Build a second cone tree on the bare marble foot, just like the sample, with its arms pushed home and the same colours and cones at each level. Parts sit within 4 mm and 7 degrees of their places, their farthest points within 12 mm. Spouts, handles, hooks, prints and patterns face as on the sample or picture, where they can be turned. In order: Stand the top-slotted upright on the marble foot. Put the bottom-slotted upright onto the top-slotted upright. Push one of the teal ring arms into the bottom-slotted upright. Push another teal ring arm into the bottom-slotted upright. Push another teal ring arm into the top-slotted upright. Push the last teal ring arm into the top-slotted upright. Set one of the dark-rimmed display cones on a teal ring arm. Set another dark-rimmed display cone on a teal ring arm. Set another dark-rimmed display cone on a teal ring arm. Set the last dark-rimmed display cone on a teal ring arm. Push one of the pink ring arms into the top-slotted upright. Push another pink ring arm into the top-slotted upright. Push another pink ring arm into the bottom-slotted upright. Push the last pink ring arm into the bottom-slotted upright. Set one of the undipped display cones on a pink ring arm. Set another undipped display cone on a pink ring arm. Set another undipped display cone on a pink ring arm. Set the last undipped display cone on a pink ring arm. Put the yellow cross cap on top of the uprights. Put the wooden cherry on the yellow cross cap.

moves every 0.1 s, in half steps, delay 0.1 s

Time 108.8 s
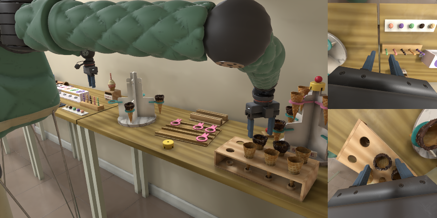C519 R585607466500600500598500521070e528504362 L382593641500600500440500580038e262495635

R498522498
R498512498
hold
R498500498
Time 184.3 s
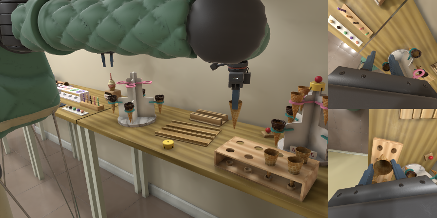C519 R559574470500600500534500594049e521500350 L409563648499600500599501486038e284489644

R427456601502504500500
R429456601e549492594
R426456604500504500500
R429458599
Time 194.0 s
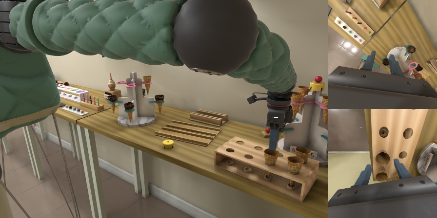C519 R586600437500600500547500588064e514502341 L409548648499600500599501486038e283484643

R496496500502500500500
hold
R498504500
R496514502
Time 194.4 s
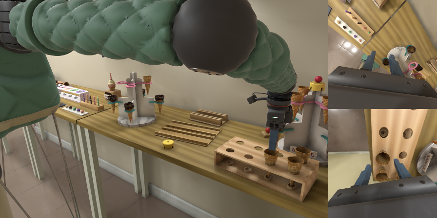C519 R586600437500600501547500588064e514502341 L409548648499600500599501486038e283484643

R496528502
R496536500
R496538500
R498534500
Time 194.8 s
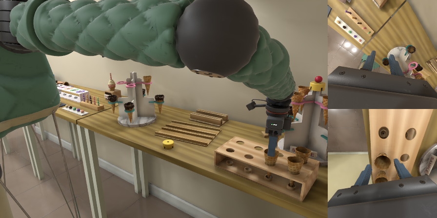C519 R585607438499600501547500588064e515503342 L409548648499600500599501486038e283484643

R498524500
R496512500
R496502500
hold
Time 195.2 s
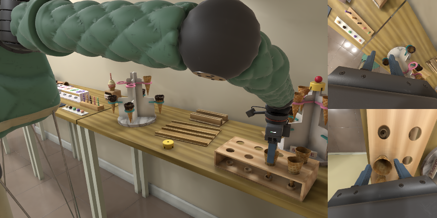C519 R585612438499600501547500588064e516505344 L410548648499600500599501486038e283484643

R498496500500500498482
hold
R496496500500500500500
hold
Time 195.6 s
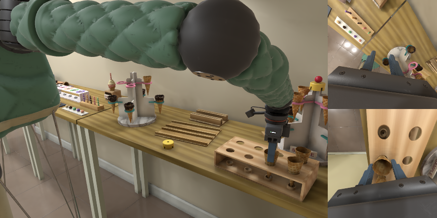C519 R585612438500600501547500588049e516505344 L409548648499600500599501486038e283484643

hold
R498496500500500500496
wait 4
R496496500
R494496503
hold
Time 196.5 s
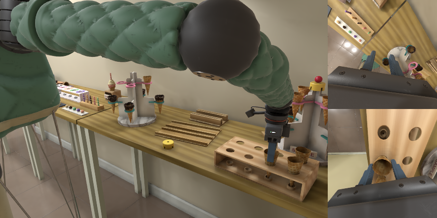C519 R585612438500600501547500588049e516505344 L409548648499600500599501486038e283484643

R496496502
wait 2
R496486500 L496488500
R496472500 L496476500
R498450500 L496458500
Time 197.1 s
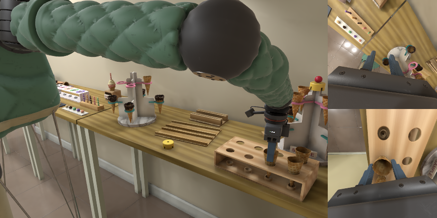C519 R585611438500600500547500588049e516505344 L409548648499600500599501486038e283484643

R498434500 L496446500
R498414500 L496440500
R496406500 L498448498
R489408509 L498468500
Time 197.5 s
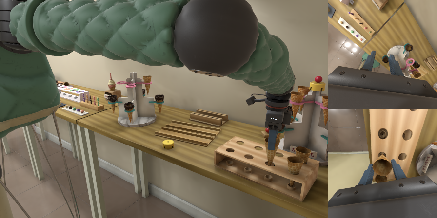C519 R585599438500600501547499588049e514502341 L409538648499600500599501486038e282482642

R480416520 L498484500
R460430542
R442442562e518492520
R425454579e527496532
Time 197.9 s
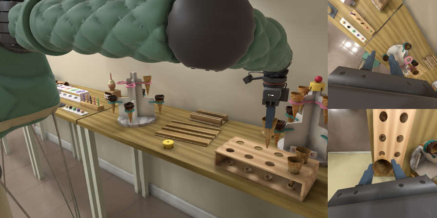C519 R581581443500600501547499588049e512500339 L410533647499600500599501486038e283481642

R414460591e534494541
R409466597e537500549
R411464595 L496496500
R409466595
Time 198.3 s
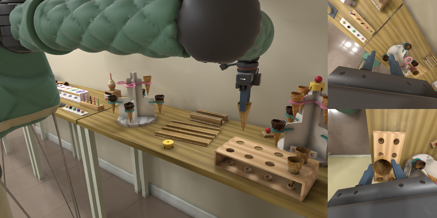C519 R564573461500600500547500588049e517499344 L410533648499600500599501486038e283481642

R409466595
R411466595
R411466595e550494586
R412464593 Le510492503
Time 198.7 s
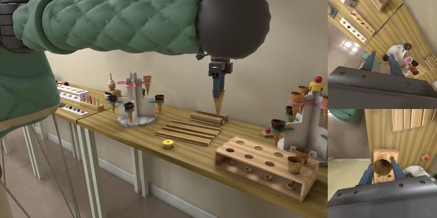C519 R546567481500600500547500588049e525499356 L409533648499600500599501486038e283481642

R409462597
R409464597
R410468593
R410466593
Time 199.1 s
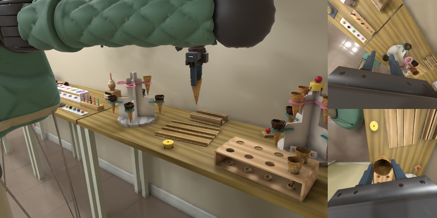C519 R527560501500600500547500588049e534497375 L409533648499600500599501485038e283480642

R410464593e534488625
R411466595e531484634
R411464595
R410466593
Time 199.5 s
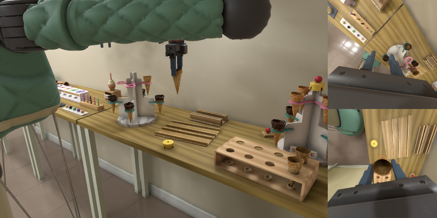C519 R509553522500600500547500588049e541494399 L409533648499600500599501486038e282480642

R412462593
R410464593e504486644
R412466591e495478641
R414468591
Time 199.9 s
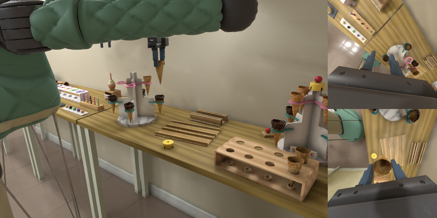C519 R490546542500600500547500588049e543491427 L409534648499600500599501486038e282480642

R410472593
R412474593
R410482593
R411490595e457494641
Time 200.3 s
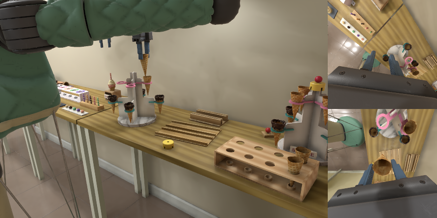C519 R471540562500600500547500588049e539487455 L409533648499600500599501486038e282481642

R412494593e454494629
R408496593
R408498593
R416502588
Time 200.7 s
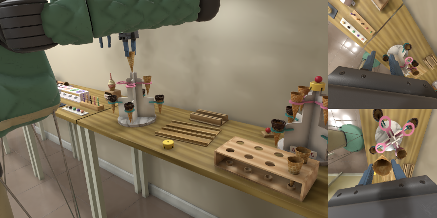C519 R452540583500600500547500588049e530485483 L409534648499600500599501486038e283480642

R427514577
R447534555
R465548535
R485554513
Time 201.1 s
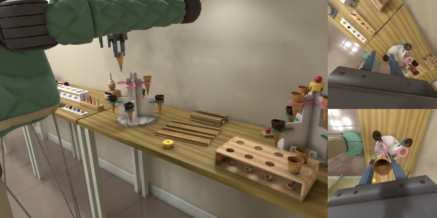C519 R437543600500600500547500588049e518487503 L409534648499600500599501486038e283480642

R496550500
R500532496
R500514496
hold
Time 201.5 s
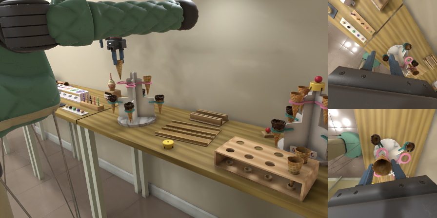C519 R435553602500600500547500588049e517493505 L409533648499600500599501486038e283480642

hold
hold
hold
hold
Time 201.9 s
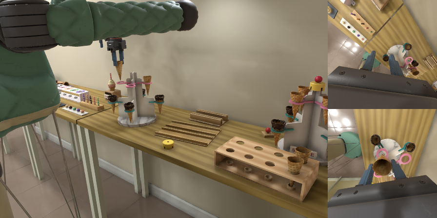C519 R434554602500600500547500588049e517493506 L409533648499600500599501486038e283480642

hold
R502498496 L501496494
R501498494 L503494492
R501498492
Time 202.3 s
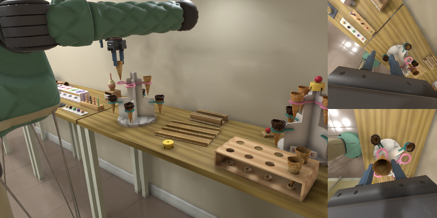C519 R435554602500600500547500588049e517493505 L409533648499600500599501486038e283480642

hold
hold
hold
hold
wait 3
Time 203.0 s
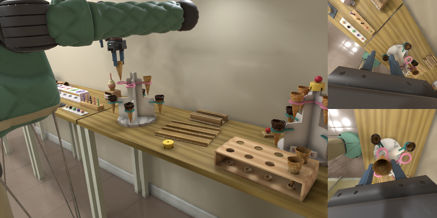C519 R435554602500600500547500588049e517493505 L410533648499600500599501486038e283480642

hold
R500504496
R502514496
R502532496
R502544496498502498500
R502556496
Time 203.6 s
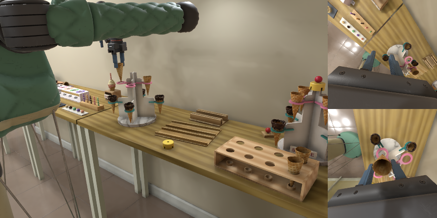C519 R435558601500600500547500588049e517495505 L410533647499600500599501486038e283480642

R500556498500500500500
R500554496e493530509
R500542496e491524511
R500528496
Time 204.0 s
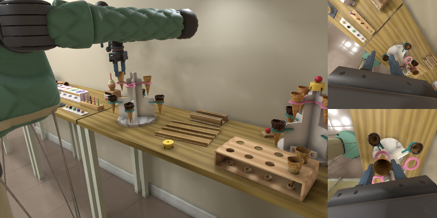C519 R435570601500600499548501588049e517501506 L410533648499600500599501486038e283480642

R498518496
R500508496
R500504496500500500515
hold
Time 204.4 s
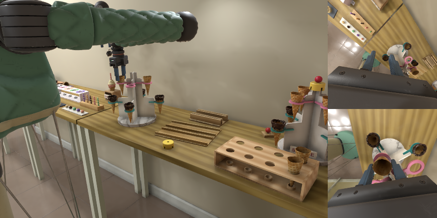C519 R435575601500600499548500588049e516504506 L410533647499600500599501486038e283480642

hold
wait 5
R498498498
hold
hold
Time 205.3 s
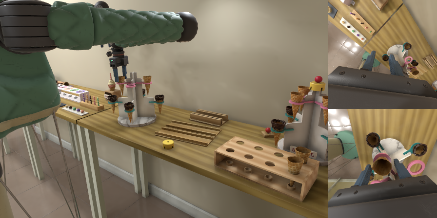C519 R435576601500600499548501588064e516504506 L410533647499600500599501486038e283480642

hold
R500486496
R500474496
R500454496
R500436496
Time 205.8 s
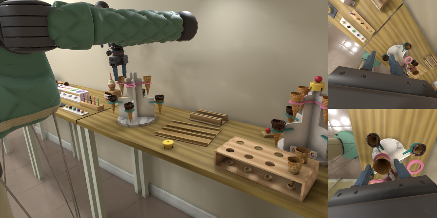C519 R435574601500600499548500588064e516503506 L410533648499600500599501486038e283480642

R501422494
R507420489
R522436474500504500500
R538458456500508500500
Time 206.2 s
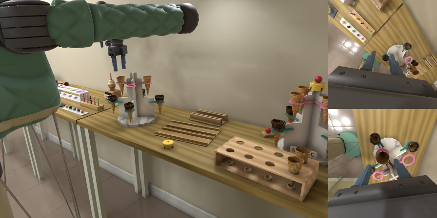C519 R436559601500600499548500588064e517495504 L409533648499600500599501486038e283480642

R558484434500512500500
R574506417500514500500
R585518405500514500500
R585522403500514500500
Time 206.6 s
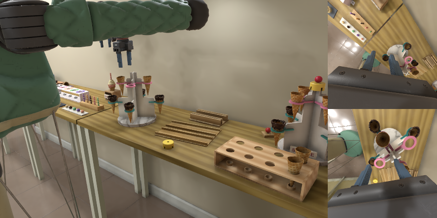C519 R447555589500600500555500584064e527493490 L410533648499600500599501485038e284480642

R583522404500516500500e546512391
R583522404500516500500
R583522406500516500500
R585524405498516500500
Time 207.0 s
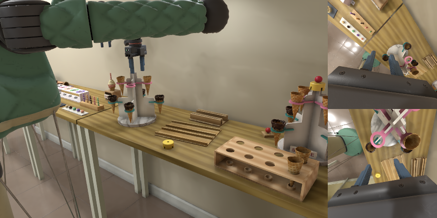C519 R465560569500600500563500577064e537495465 L410533647499600500599501486038e283480642

R587522403498516500500
R583522406500516498500e517508384
R587524403500516498500e511508380
R585522403500516500500e505512379
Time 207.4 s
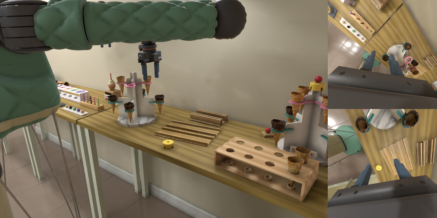C519 R484566549500600500572500569064e543498438 L410533647499600500599501486038e283480642

R585522403500516500500e499514380
R585524403500516500500e491512388
R585522403500516500500e486510391
R585522405500516500500e482510393
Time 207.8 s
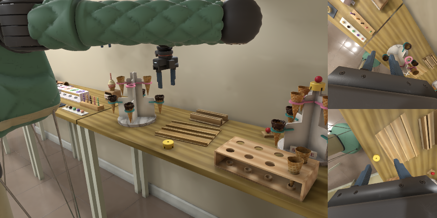C519 R502571529500600500580500560064e542500410 L410533647499600500599501485038e283480642

R585524405500516498500e478508398
R585524403500516498500e475506402
R583520406500514500500
R583522406500516500500
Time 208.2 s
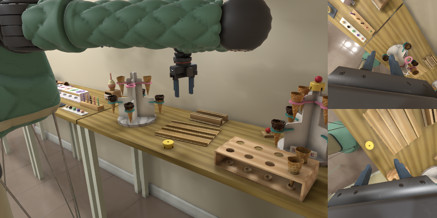C519 R520576510501600500586499551064e537500386 L410533647500600500599500485038e283480642

R583522406500516500500
R583524406500516500500e470498435
R587524405500516500500
R584520408500516498500
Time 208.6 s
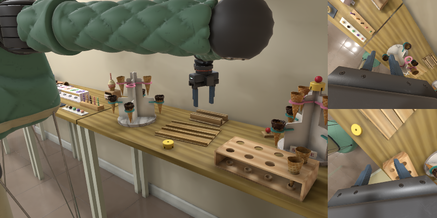C519 R538582490500600500592500540064e529501366 L410533647499600500599501486038e283481642

R581522406498516498500
R585522405500516500500
R584522408500514500500
R585522403500516498500e479494468
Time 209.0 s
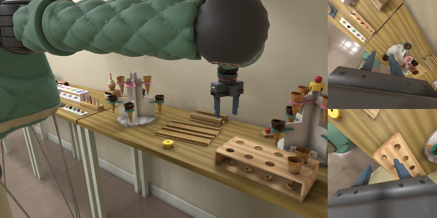C519 R556587471500600500596500530064e522502352 L410533647499600500599501486038e283481642

R582522408500516498500
R584520408500516498500
R583522406500516500500
R582520408500516500500
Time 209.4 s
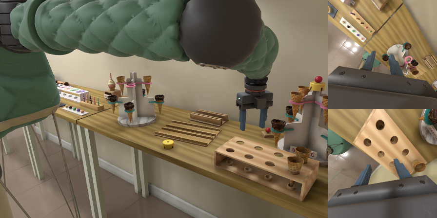C519 R575592451500600500598500518064e516501344 L410533647499600500599501486038e283480642

R582520410500514498500
R574518417500514498500
R560514432500512498500
R545510447500508498500
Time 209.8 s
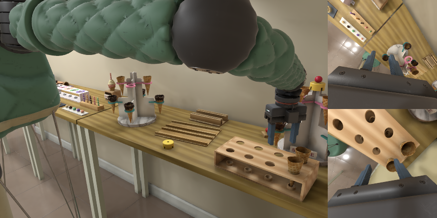C519 R593597432500600501600500507064e513502340 L410533647499600500599501486038e283480642

R525504469500504498500
R511500485
R502496496498502500500
R498496500
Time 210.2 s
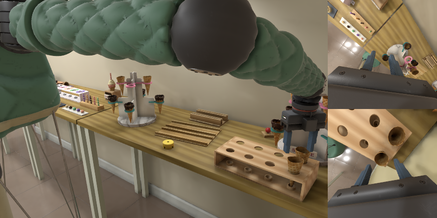C519 R600599424500600501600499503064e513502340 L410533647499600500599501486038e283480642

hold
hold
hold
hold
hold
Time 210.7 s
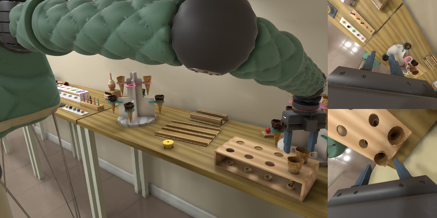C519 R600599424500600500600500502064e513502340 L410533647499600500599501485038e283480642

R494494505
hold
hold
hold
R496504500
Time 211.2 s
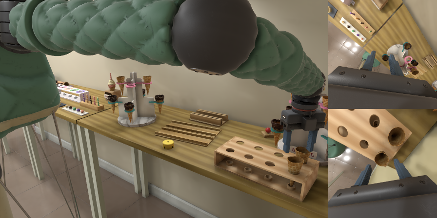C519 R599599425500600500600500502064e513502340 L410533647499600500599501486038e283480642

R494514501
R492528503
R492538503
R494540503e521506526
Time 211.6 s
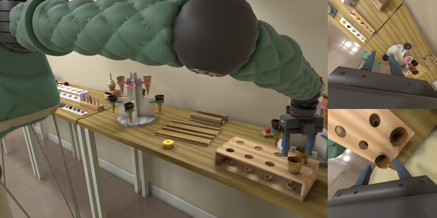C519 R599604425500600500600500502064e514503341 L410533647499600500599501486038e283480642

R496534502
R496522502
R496514498
hold
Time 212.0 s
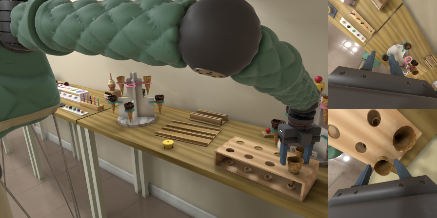C519 R599611425500600500600500502064e516504344 L410533647499600500599501485038e283480642

hold
R496496500502498500482
hold
R498496500500500500500
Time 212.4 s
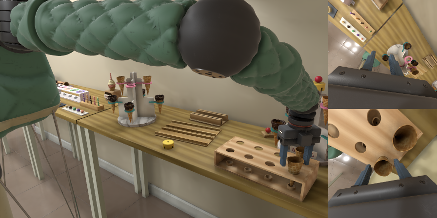C519 R598612425500600501600500503058e516504344 L410533647499600500599501486038e283480642

hold
hold
R496496500500500498497
hold
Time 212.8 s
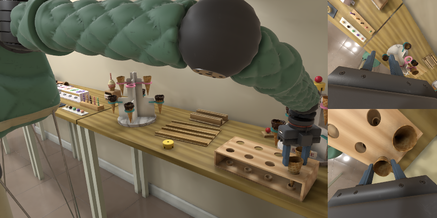C519 R599612425500600500600500503048e516504344 L410533647499600500599501486038e283480642

hold
hold
R498486500
R498474500
R498454500
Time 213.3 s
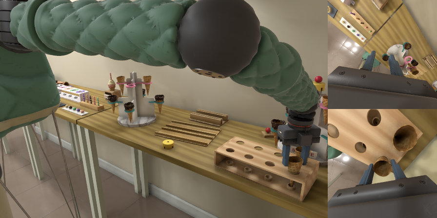C519 R599611425501600500600499503048e516504343 L410533647499600500599501486038e283480642

R496434500
R496418500
R496410500
R491408507
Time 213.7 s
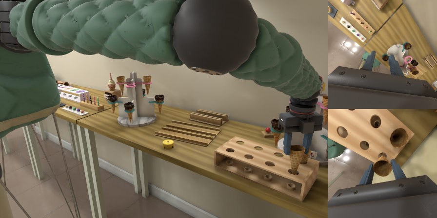C519 R599599425501600500600499503048e513502340 L410533647499600500599501486038e283480642

R481416514
R467426533
R449438553500498502500
R429450573500496502500
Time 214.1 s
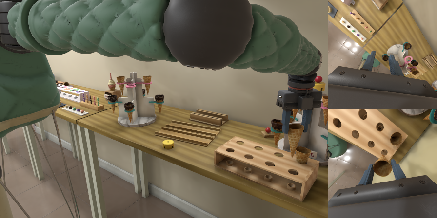C519 R595582429501600500600499503048e511499337 L410533647499600500599501486038e283480642

R418458586500496500500
R412464591
R412464589500498500500e529496533
R412464589500496500500e534494539
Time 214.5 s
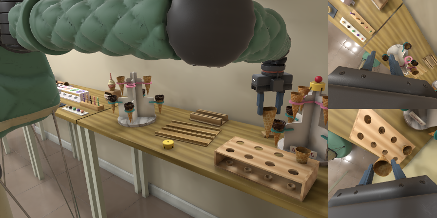C519 R579574446501600500600499505048e512499339 L410533647499600500599501486038e283480642

R414464589e536494545
R410464591500496502500
R412462589
R412464591500496502500
